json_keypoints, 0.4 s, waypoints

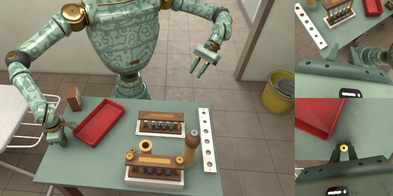R 450 -465 16, 0 0 -100, 97 -26 0, 23. L 461 182 173, 17 -62 -77, -97 -26 0, 33. Base. Camera 1024 -295 808, -61 25 -75, 41 91 -3
{"right": {"points": [449.8, -464.9, 136.0, 428.9, -459.6, 16.0, 470.4, -470.8, 16.0]}, "left": {"points": [441.2, 256.5, 265.5, 435.3, 175.4, 173.4, 486.7, 189.1, 173.4]}, "base": [0.0, 0.0, 0.000]}

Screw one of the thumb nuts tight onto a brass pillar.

{"right": {"points": [450.6, -464.9, 145.1, 431.0, -460.0, 25.1, 469.8, -470.4, 25.1]}, "left": {"points": [441.5, 256.6, 265.4, 435.6, 175.5, 173.3, 487.0, 189.2, 173.3]}, "base": [0.1, 0.0, 0.000]}
